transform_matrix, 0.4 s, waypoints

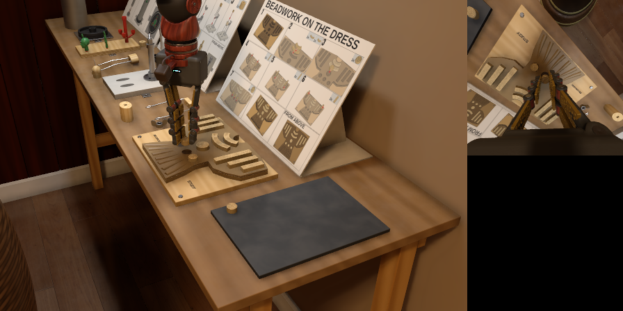R 599 6 70, -1 0 -100, -41 91 0, 18. Camera -22 -696 579, 63 58 -52, 67 -74 0
matrix: -0.911 -0.413 -0.009 0.599 -0.413 0.911 -0.003 0.006 0.009 0.001 -1.000 0.070; gripper: 0.018

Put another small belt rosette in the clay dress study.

matrix: -0.910 -0.414 -0.006 0.598 -0.414 0.910 0.000 0.007 0.005 0.002 -1.000 0.065; gripper: 0.000
